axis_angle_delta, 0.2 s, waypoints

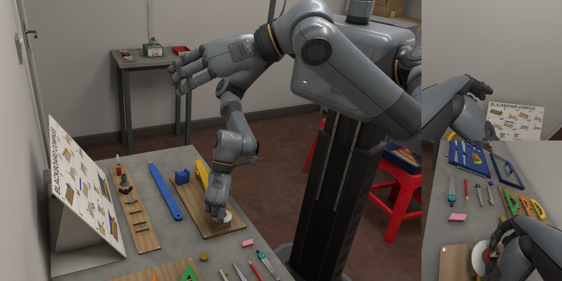R 444 -78 50, -12 -8 -99, 83 54 -14, 11, tips 17 27 108, 25 64 110, 6 44 68, -13 41 61. L 612 1 558, -10 -76 -64, -99 12 2, 96, tips 17 13 122, 29 -106 124, 6 -107 125, -18 -107 121. Camera 1057 527 791, -59 -64 -49, -76 65 6

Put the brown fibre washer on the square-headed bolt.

right position: 0.0 0.0 0.1; gripper: 0.9; thumb: 0.0 0.1 -0.1; index: 0.0 -0.1 0.0; middle: 0.0 0.0 -0.1; ring: 0.0 0.0 0.0
left position: 0.0 0.0 0.0
